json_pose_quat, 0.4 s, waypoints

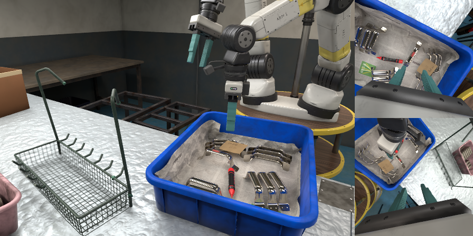R 534 -248 321, 37 -5 -93, 83 -43 35, 44. L 606 -79 152, -1 0 -100, -94 -33 1, 50. Camera 1332 179 472, -78 -50 -37, -54 84 1
{"right": {"position": [0.534, -0.248, 0.321], "rotation": [0.121, 0.835, 0.518, 0.144], "gripper": 0.044}, "left": {"position": [0.606, -0.079, 0.152], "rotation": [0.001, 0.816, -0.578, -0.004], "gripper": 0.050}}

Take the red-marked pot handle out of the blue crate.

{"right": {"position": [0.552, -0.230, 0.331], "rotation": [0.149, 0.738, 0.633, 0.179]}, "left": {"position": [0.633, -0.110, 0.109], "rotation": [-0.001, 0.707, -0.707, 0.000]}}
